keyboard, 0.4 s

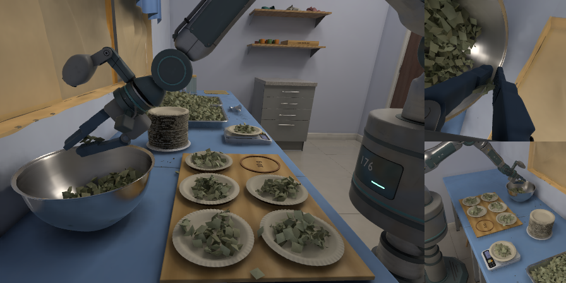R -271 174 447, -79 60 -10, -60 -80 -8, 7. Base. Camera 342, 1 33 94, 100 -3 0

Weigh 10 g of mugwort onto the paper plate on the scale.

> z3
